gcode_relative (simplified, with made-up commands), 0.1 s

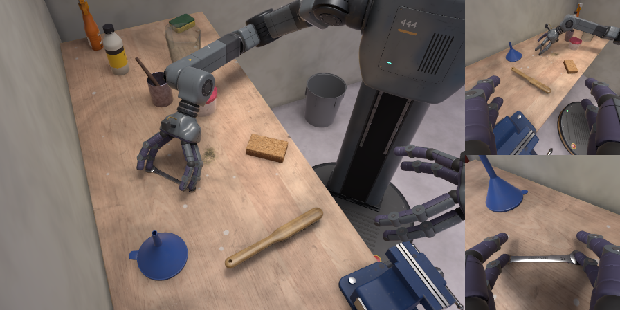R 555 -515 913, 73 -4 -69, -7 -100 -2, 126, tips 22 -73 176, 22 72 176, -22 73 176, -22 -76 175. L 531 37 1145, -1 -82 -58, -100 0 2, 151, tips 22 88 176, 22 -88 176, -22 -88 176, -22 88 176. Camera 1034 -62 1747, -57 -29 -77, -44 90 -2

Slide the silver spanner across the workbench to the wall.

T1 G91 G1 X-1.1 Y-15.9 Z-0.1 A0.1 B0.0 C-2.4 S125.9
